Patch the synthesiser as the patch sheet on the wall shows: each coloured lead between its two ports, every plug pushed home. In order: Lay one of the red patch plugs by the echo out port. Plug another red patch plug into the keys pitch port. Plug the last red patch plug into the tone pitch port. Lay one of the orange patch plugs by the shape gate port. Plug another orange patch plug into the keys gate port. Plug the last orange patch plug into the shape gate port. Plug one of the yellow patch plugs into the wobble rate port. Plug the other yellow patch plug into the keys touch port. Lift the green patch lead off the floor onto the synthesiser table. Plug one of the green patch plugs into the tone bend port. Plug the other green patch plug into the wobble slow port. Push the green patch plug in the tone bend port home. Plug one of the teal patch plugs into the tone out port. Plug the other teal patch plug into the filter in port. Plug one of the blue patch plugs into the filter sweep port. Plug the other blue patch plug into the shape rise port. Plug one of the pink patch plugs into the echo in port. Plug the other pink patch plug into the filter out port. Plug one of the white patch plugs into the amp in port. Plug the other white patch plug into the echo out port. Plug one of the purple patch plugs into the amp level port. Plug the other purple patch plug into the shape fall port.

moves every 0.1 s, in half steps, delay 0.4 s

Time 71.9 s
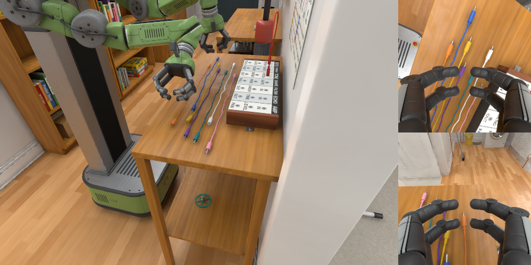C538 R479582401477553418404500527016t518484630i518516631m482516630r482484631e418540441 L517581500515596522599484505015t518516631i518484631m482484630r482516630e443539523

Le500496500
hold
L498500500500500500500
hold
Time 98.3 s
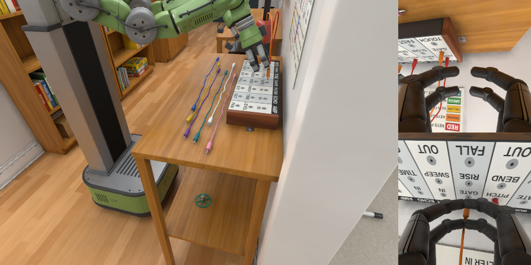C538 R556581443541587474526516595000t518495631i518504632m482506629r482493630e455541447 L557573509569564466544500590016t518516631i518484631m482484630r482516631e437544532

R498510498
R498508498
R496510498
hold
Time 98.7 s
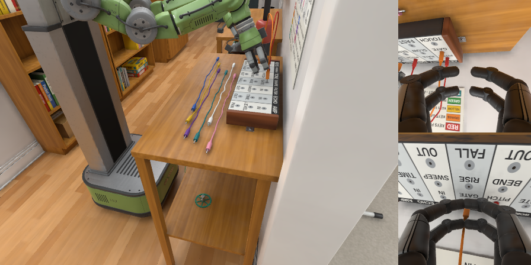C538 R556583443541587473527517595000t518495631i518504632m482506629r482493630e455542447 L557572509569564466544500590016t518516631i518484631m482484630r482516631e437544532

hold
hold
hold
hold
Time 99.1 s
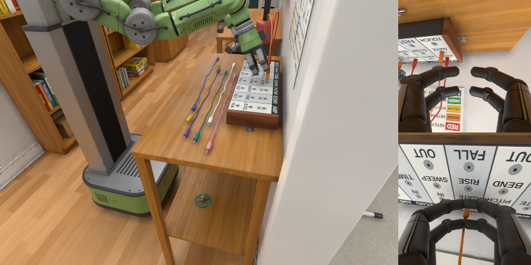C538 R556584443541587473527517595000t518495631i518504632m482506629r482493630e455542447 L557572509569564466544500590016t518516631i518484631m482484630r482516631e437544532

Rt500519484i500471474m500477482r500524480
Rt500510491i500483485m500487491r500515489
Rt500496498i500501495m500502499r500500498
Rt500489500i500511498m500510501r500492500
Ri500511500m500511502r500491501
Rt500493501m500510503r500491502
Rm500504502r500496501
Ri500502500r500499500
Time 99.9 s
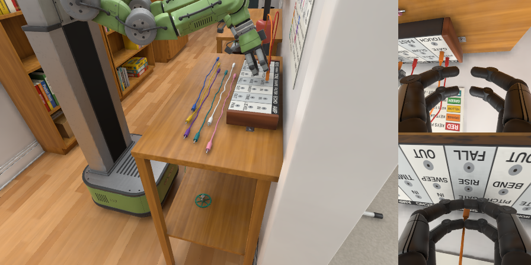C538 R556584443541587473527516595000t518494630i518505631m482506629r482492630e455542447 L557572509569564466544500590016t518516631i518484631m482484630r482516631e437544532

R498498500m500499500
hold
R500500500504500498500
R502502498511500491500
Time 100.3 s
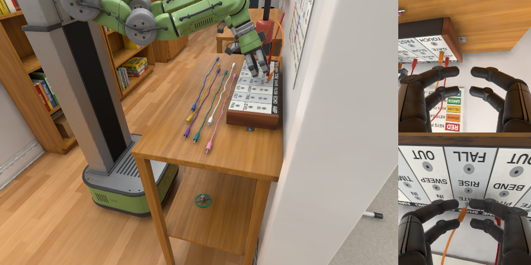C538 R556585443541587473527517595015t518484631i518515631m482517631r482483631e455542447 L557573509569564466544500590016t518516631i518484631m482484630r482516631e437544532

R504504498517500486500
R506504497518500484500
R504504498515500486500
R500502498509500493500
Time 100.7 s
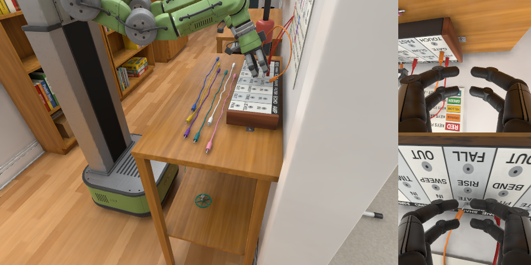C538 R556585443541587474527516595016t518484631i518516631m482516631r482484630e455542447 L557573509569564466544500590016t518516631i518484631m482484630r482516631e437544532

hold
hold
Rt500502500i500498500m500498500r500502500
R498498500t500505500i500495500m500495500r500505500
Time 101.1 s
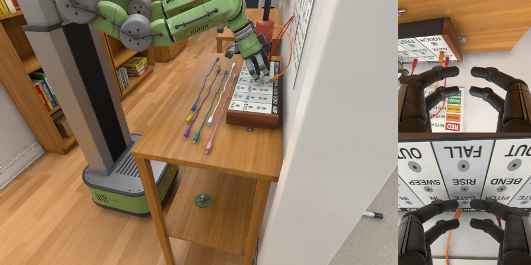C538 R558586443550585484528502596016t518484631i518516631m482516631r482484630e451546444 L557572509569564466544500590016t518516631i518484631m482484630r482516631e437544532

Rt500505500m500495500
Rt500504500i500495500m500495500r500505500
Rt500504500i500495500m500495500r500505500
Ri500495500m500495500r500505500
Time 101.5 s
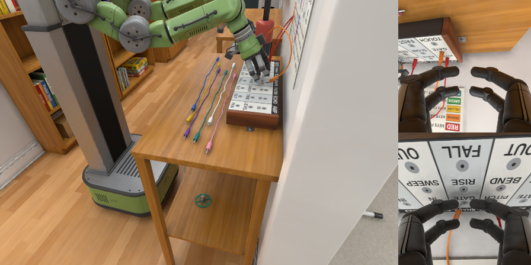C538 R558586443551585486528500596014t518485631i518515631m482515631r482484630e450547444 L557573509569564466544500590016t518516631i518484631m482484630r482516631e437544532

Rt500504500i500495500m500495500r500505500
Rt500504500i500496500m500496500r500505500
Rt500500499i500498499m500498499r500502499
Rt500504496i500492495m500492495r500508495
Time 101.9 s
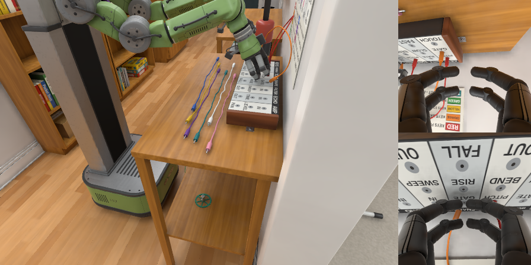C538 R558586443551585486528500596002t518491631i518509631m482509631r482490631e450547444 L557573509569564466544500590016t518516631i518484631m482484630r482516631e437544532

Rt500502498i500495497m500495497r500504497
Rr500504498
Ri500497499
Rm500496498
Rr500503498
Rm500497498
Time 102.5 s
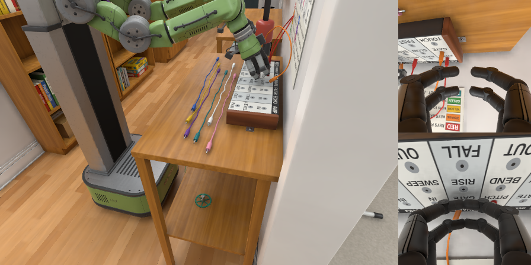C538 R558586443551585486528500596000t518493630i518505630m482506631r482493630e450547444 L557573509569564466544500590016t518516631i518484631m482484630r482516631e437544532

Rt500502499
Ri500497498
hold
Rr500503498
hold
Rr500502499
Rt500501499i500498499
hold
R498506498m500498498
R500516498
R500520500
R498518500
R496514500
R496512498
R494512499t500507496i500490493m500489493r500510493
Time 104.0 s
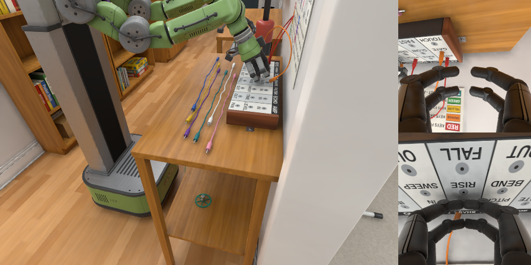C538 R558589443551585486528500596000t518492630i518505630m482506630r482493630e450547444 L557573509569564466544500590016t518516631i518484631m482484630r482516631e437544532

R492512501t500514491i500481486m500480485r500520485
R494504501t500518486i500474478m500474477r500526477
R496494498t500517488i500475480m500474478r500526478
R498486498
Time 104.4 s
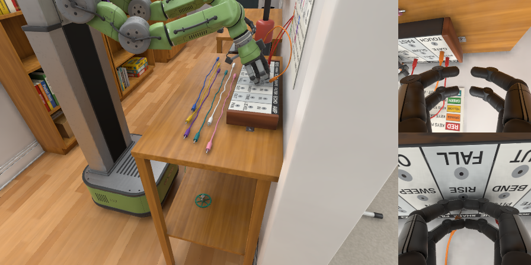C538 R558590443551585486528500596000t518493630i518505630m482506630r482493630e450548444 L557572509569564466544500590016t518516631i518484631m482484630r482516631e437544532

R500482498i500475479m500474479r500525479
Rt500517487i500474479r500526480
R498494500
Rr500526479
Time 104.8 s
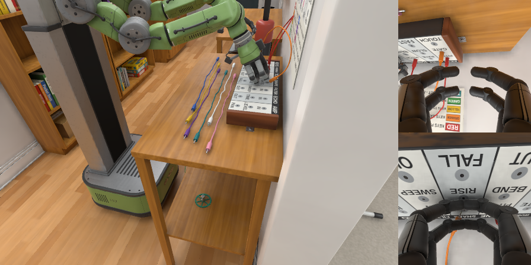C538 R558590443550585486528500596000t518495629i518504629m482505629r482495629e450548444 L557573509569564466544500590016t518516631i518484631m482484630r482516631e437544532

hold
Rt500516487i500475479r500525479
R500496498503508508500t500510490i500482484m500481484r500518484
R500494496508518519500t500497497i500499495m500499495r500501495
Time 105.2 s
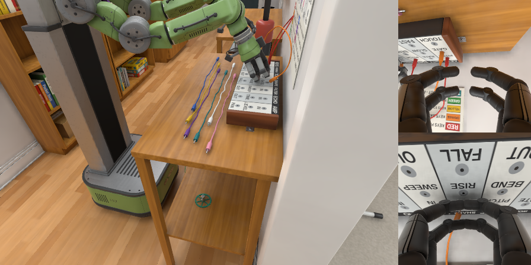C538 R558588443551585486528500596000t518495629i518504629m482505629r482495629e450547444 L557572509569564466544500590016t518516631i518484631m482484630r482516631e437544532

R504490496513528529500t500485503i500516501m500515501r500485501
R504488496516534534500t500483503i500520503m500519502r500482502
R504486498518534534500i500517504m500516503
R504486498515530531500t500495500m500510502r500492502
R500488498510520519500i500502501r500498501
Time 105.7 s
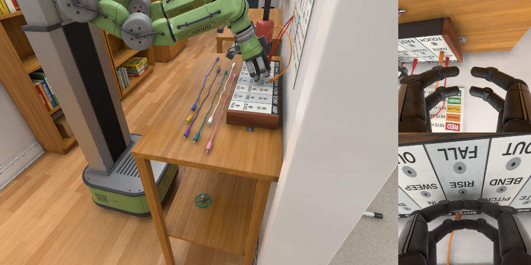C538 R558588443544588485534499594000t518493628i518504628m482505629r482494628e454544444 L557572509569564466544500590016t518516631i518484631m482484630r482516631e437544532

R498492498503508508500t500501500
Rt500501500i500499500m500499500r500501500
Rt500501500m500498500
Rt500501500r500501500
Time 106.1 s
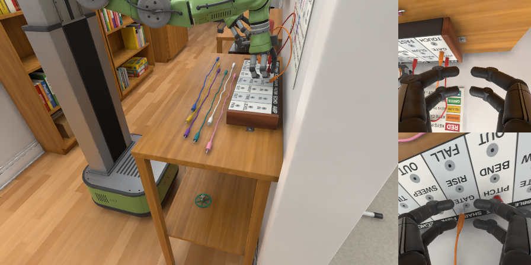C538 R559587443518598488556500583029t518477631i518522631m482522631r482478630e470526444 L557573509569564466544500590016t518516631i518484631m482484630r482516631e437544532

Rm500498500
Rt500501500i500499500r500501500
Rr500501500
R498500496502506500500
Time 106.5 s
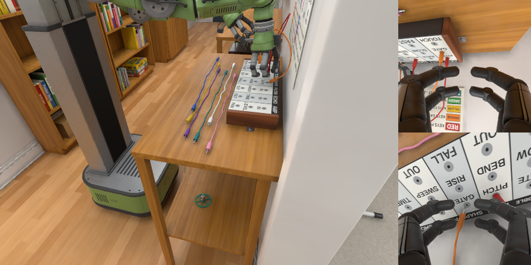C538 R559586443514598489559501581028t518478631i518522631m482523631r482478631e473523443 L557572509569564466544500590016t518516631i518484631m482484630r482516631e437544532

R501508494502520500500
R507514491500528500500
R509516489500526500500
R507516487502520500500
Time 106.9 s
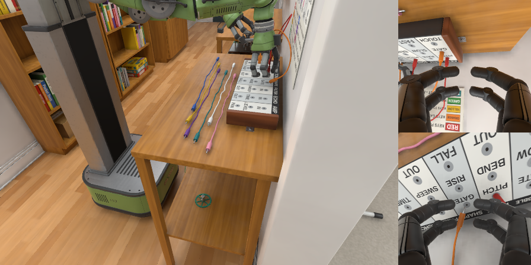C538 R559586443514598489559501581026t518479631i518521631m482521631r482479631e473523443 L557573509569564466544500590016t518516631i518484631m482484630r482516631e437544532

R505514487
R501510490
R499506492 L500500498
Ri500499499
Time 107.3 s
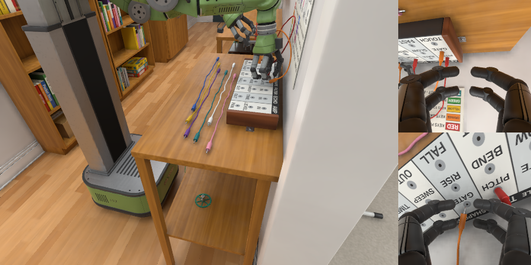C538 R560588441512599488571500570026t518479631i518521631m482521631r482479631e476517443 L557572509569564466544500590016t518516631i518484631m482484630r482516631e437544532

R494500499498502500500
hold
Ri500499500
R494500499
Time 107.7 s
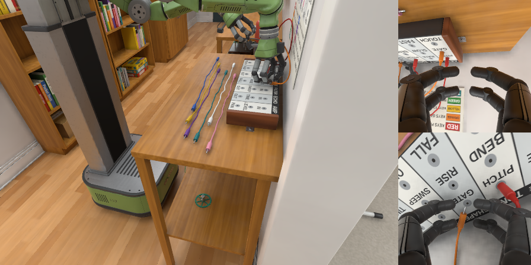C538 R562591439512599489574499567026t518479631i518521631m482521631r482479631e479512442 L557573509569564466544500590016t518516631i518484631m482484630r482516631e437544532

hold
hold
Rt500504500i500496500m500495500r500505500
Rt500505500i500495500
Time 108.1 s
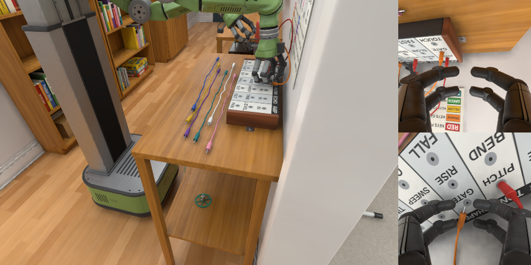C538 R562591439512599488574499567025t518479631i518521630m482521631r482479631e479513442 L557573509569564466544500590016t518516631i518484631m482484630r482516631e437544532

Rm500494499r500505500
Rt500503500i500495500m500494500r500505500
Rt500503500i500495500m500495500r500505500
Rt500503500i500495500m500495500r500505500
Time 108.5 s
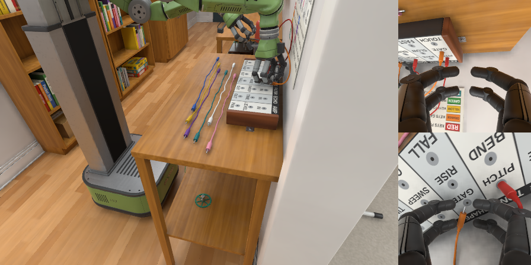C538 R562591439512599488574499567024t518480631i518520630m482520631r482480631e479512442 L557573509569564466544500590016t518516631i518484631m482484630r482516631e437544532

Rt500503500i500495500m500495500r500505500
Rt500504500i500495500m500495500r500505500
Rt500504500i500495500m500499500r500503500
Rt500504500i500495500m500501500r500499500
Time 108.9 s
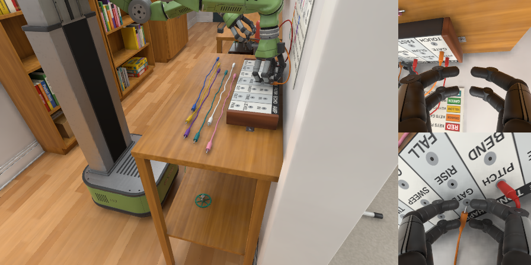C538 R562591439512599488574499567014t518485631i518515631m482513631r482486631e479512442 L557573509569564466544500590016t518516631i518484631m482484630r482516631e437544532

Rt500504500i500495500
Rt500504500i500495500r500498500
Rt500505500i500494500
Rt500501499i500498498m500498499r500502499
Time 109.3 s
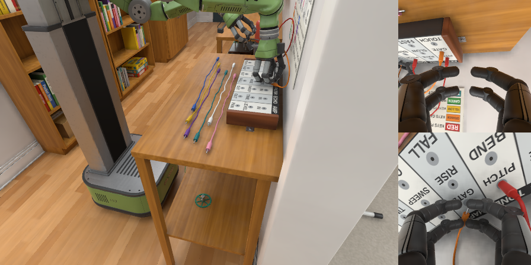C538 R562591439512599488574499567004t518490631i518510631m482508630r482491631e479512442 L557573509569564466544500590016t518516631i518484631m482484630r482516631e437544532

Rt500502498i500495497m500496498r500505498
Rt500503497m500495498r500505498
Rt500503498
hold
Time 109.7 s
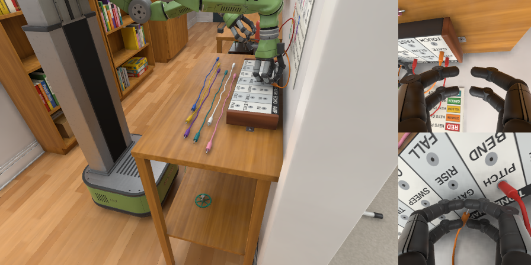C538 R562591439512599488574500567000t518493632i518506632m482510631r482490631e479512442 L557573509569564466544500590016t518516631i518484631m482484630r482516631e437544532

hold
Rt500502498
R494496499i500496497
R490490501
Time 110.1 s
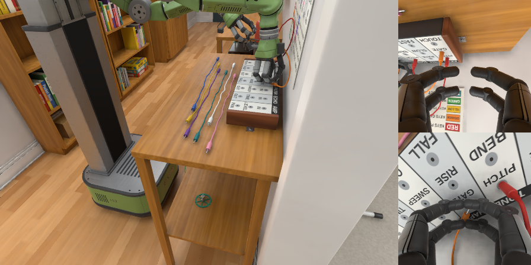C538 R562591439512599488574500567000t518493631i518505631m482507629r482493630e479512442 L557573509569564466544500590016t518516631i518484631m482484630r482516631e437544532

R484486502i500497498
R482482502t500502499i500497498
R482480502
R484482502i500497498
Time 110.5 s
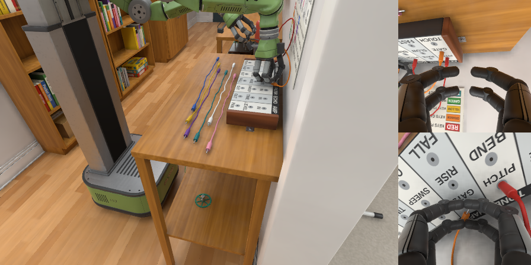C538 R562591439512599488574500567000t518493631i518505631m482507629r482493630e479512442 L557573509569564466544500590016t518516631i518484631m482484630r482516631e437544532

R488486501t500501499
R492492501
hold
hold
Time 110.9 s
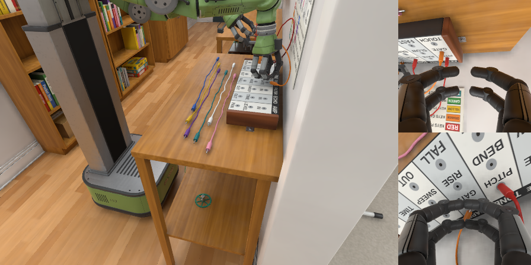C538 R559587440512599488574499567000t518493631i518505631m482507629r482493630e474520443 L557573509569564466544500590016t518516631i518484631m482484630r482516631e437544532

hold
hold
hold
R498498498i500498499
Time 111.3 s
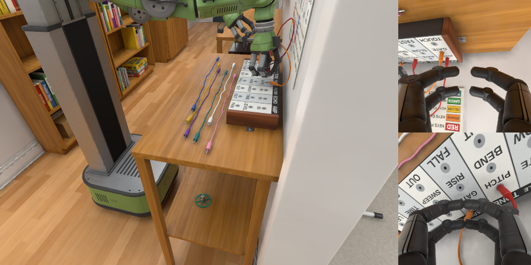C538 R558586440512599488574500567000t518493630i518505630m482507629r482493630e473522443 L557573509569564466544500590016t518516631i518484631m482484630r482516631e437544532

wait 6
R502500496502498500500t500500499i500500499m500499500r500501500e508498497 Le502498500
R506502495502496502500t500494500i500507500m500505501r500495501e516484496
R510504495502496504500t500487501i500514500m500512501r500489501
R512504497504496504500t500486501i500516500m500513501r500487501
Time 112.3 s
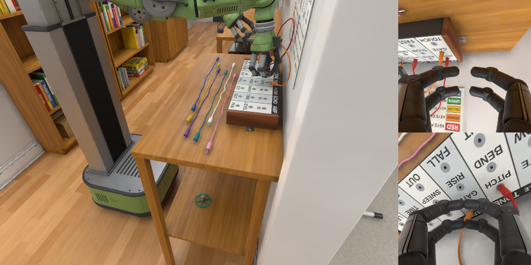C538 R558586440512599488574500567000t518493630i518505631m482507629r482493630e473522443 L557573509569564466544500590016t518516631i518484631m482484630r482516631e437544532

R510506497t500491500i500511500e534422494
R504502496502498502500t500497499r500495500e530408497
Re518440496
R494498499502500500500i500500501
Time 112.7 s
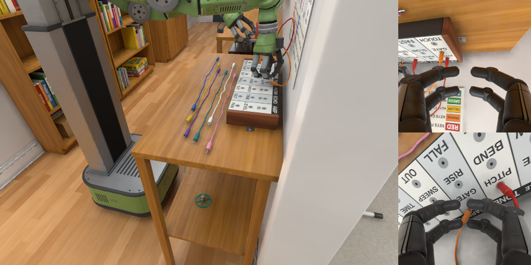C538 R560587439510599489573500569014t518484631i518514630m482513630r482487630e476518442 L557573509569564466544500590016t518516631i518484631m482484630r482516631e437544532

Rt500501500i500499500
hold
hold
hold
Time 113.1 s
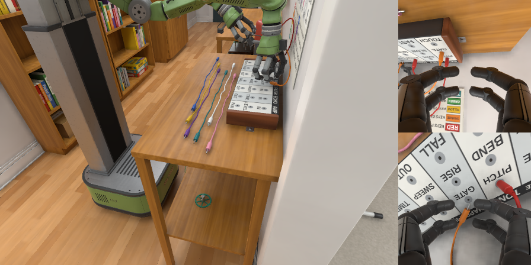C538 R561588439509599491572500570028t518478630i518522630m482520631r482480631e482503441 L557573509569564466544500590016t518516631i518484631m482484630r482516631e437544532

R494500499 L498502500
R494512499e500508500 L498514498e502516500
R494524499e500522500 L498524498e502528500
R496524500e500526500 L498522498e502528500
R496510500e500516500 L498508500
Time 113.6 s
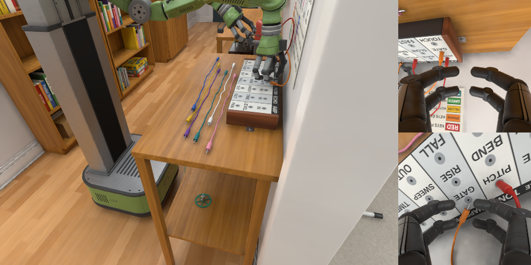C538 R561588439509599492572500569026t518479630i518521631m482520631r482480631e482502441 L557573509569564466544500590016t518516631i518484631m482484630r482516631e437544532

Ri500499500e498508500
R492500499
hold
hold
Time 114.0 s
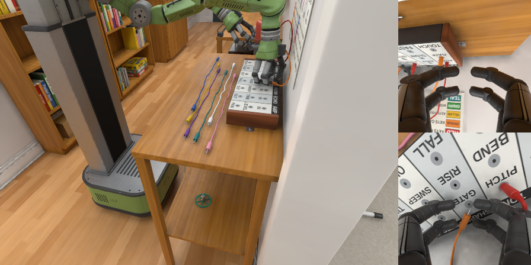C538 R562592439509599492572499569026t518479630i518521631m482520631r482480631e482506441 L557577509569564466544500590016t518516631i518484631m482484630r482516631e437549532

Ri500498500
Ri500499500
hold
Rt500505500i500495500m500495500r500505500
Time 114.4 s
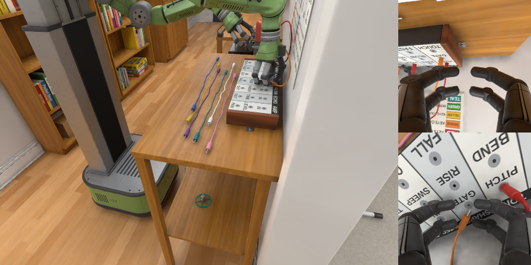C538 R561592439509599492572499569026t518479630i518521631m482520631r482480631e482506441 L557577509569564466544500590016t518516631i518484631m482484630r482516631e437549532

hold
Ri500495500m500495500r500505500
Rt500503500i500495500m500495500r500505500
Rt500503500i500495500m500495500r500505500
Rt500503500i500495500m500495500r500505500
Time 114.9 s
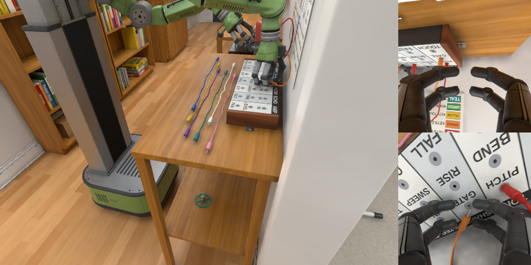C538 R561593439509599492572499569023t518480630i518519630m482519631r482480631e482506441 L557577509569564466544500590016t518516631i518484631m482484630r482516631e437549532

Rt500503500i500495500m500499500r500502500
Rt500504500i500495500r500500499
Rt500504500i500495500
Rt500504500i500496500m500500499
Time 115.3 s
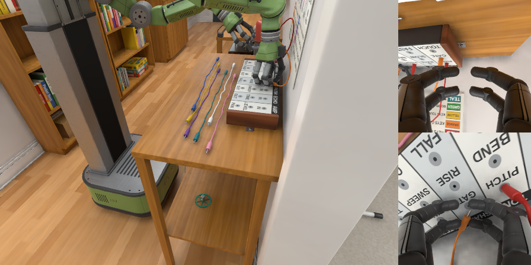C538 R561593439509599492572500569011t518485630i518513631m482513631r482487631e482506441 L557577509569564466544500590016t518516631i518484631m482484630r482516631e437549532

Rt500504500i500497500
Rt500504500
Rt500504500
Rt500503497i500493496m500494497r500506497
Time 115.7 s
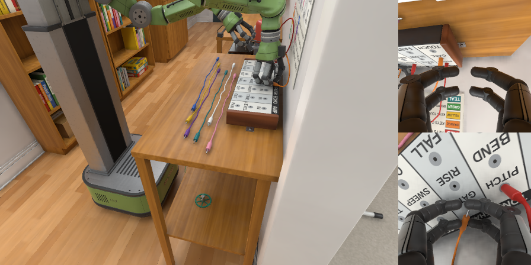C538 R561593439509599491572500569001t518490630i518507631m482513631r482487631e482506441 L557577509569564466544500590016t518516631i518484631m482484630r482516631e437549532

Rt500509492i500483487m500483489r500517490
Rt500515487i500474478m500475481r500525482
Rt500517486i500474477m500474480r500526480
hold
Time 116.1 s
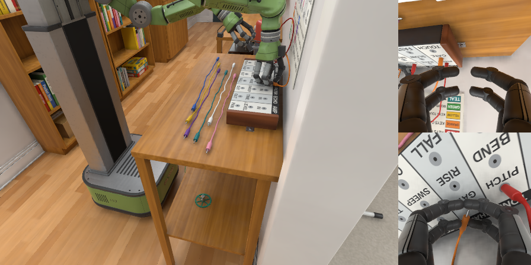C538 R561593439509599492572500569000t518493631i518506631m482513631r482487630e482506441 L557577509569564466544500590016t518516631i518484631m482484630r482516631e437549532

hold
hold
hold
Rt501515488i500475479m500475482r500524482
Rt501511491i500481485m500480487r500520487
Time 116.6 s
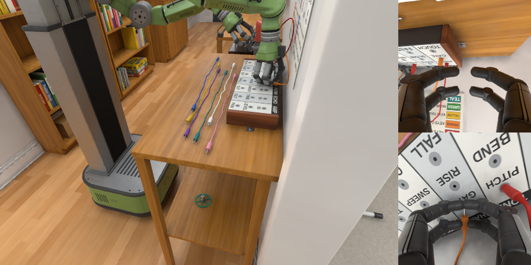C538 R561593439509599491572500569000t518493630i518504630m482511630r482489630e482506441 L557577509569564466544500590016t518516631i518484631m482484630r482516631e437549532

Rt501507494i500486490m500485492r500514492
R494496499t500503497i500492495m500491496r500509496
R492492499t500499500i500499499m500498499r500502499
R490488501t500498500i500500499
R488482501500498500500
R482478502r500502499
R478480502498496500500t500503497i500495496m500493496r500506496e456570501 Le504510500
R476482505498496500500t500511493i500485488m500483489r500517489e428744500
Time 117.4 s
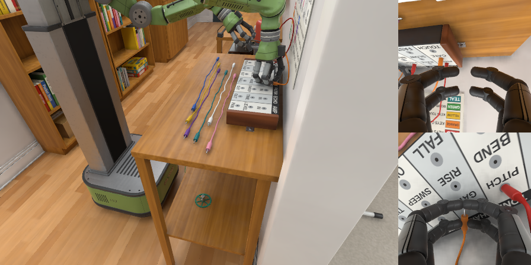C538 R561592439509599492572500569000t518492630i518504630m482511630r482488630e482504441 L557577509569564466544500590016t518516631i518484631m482484630r482516631e437549532

R470490505500496498500t500517488i500477480m500475481r500525481e436624499 Le504504500
R458488507t500512491i500482485m500478484r500522484e450544499
Rt500507495i500487491m500483489r500517489e478444500
Rt500503498i500493495m500489494r500512494e498402500
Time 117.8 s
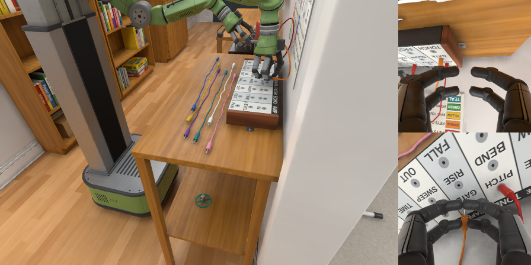C538 R560587440508599490570501571000t519491629i518504628m482511630r482488630e483497442 L557577510569564466544500590016t518516631i518484631m482484630r482516631e437548532

Rt500498500i500499499m500495497r500506497e502394500
Rt500496501i500503501m500498499r500502499e500396500
Rt500497501e500398500 L500500498
Re500398500
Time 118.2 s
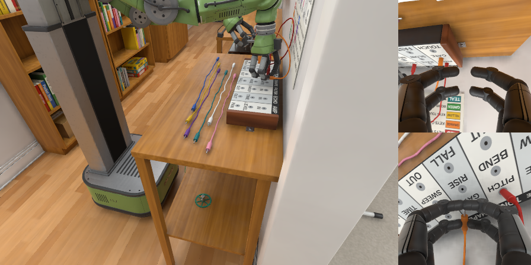C538 R557588440509599491570500571000t519493628i518503628m482511630r482488630e474526442 L557577509569564466544500590016t518516631i518484631m482484630r482516631e437549532

Rt500507496i500490494m500488493r500512493e500398500
Rt500514491i500480485m500479485r500522485
Rt500517488i500477480m500474479r500526479
Rt500513491i500481484m500476482r500524482
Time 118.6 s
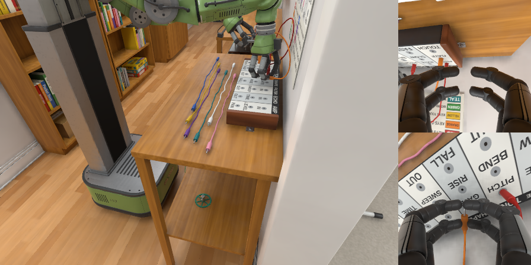C538 R557588440509599491570501571001t519489629i518506629m482511630r482488630e474526442 L557577509569564466544500590016t518516631i518484631m482484630r482516631e437549532

Rt500508494i500486489m500481487r500519487
Rt500504497i500491494m500486491r500514491
Rt499500500i500497499m500492496r500508496
R490496497500496500500t500496502i500504502m500498499r500502499
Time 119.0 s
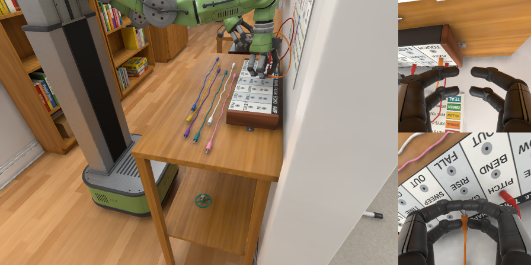C538 R556586440509599491570500572000t519493627i518503627m482511630r482488630e473528442 L557577509569564466544500590016t518516631i518484631m482484630r482516631e437549532

R469484495502482502500t500496502
R447476492503466506500
R426472488503452508500t500504498i500494496m500491495r500509495
R416474485503444510500t500513492i500483487m500481487r500519487
R412484485503440512500t500518487i500476480m500474479r500526479
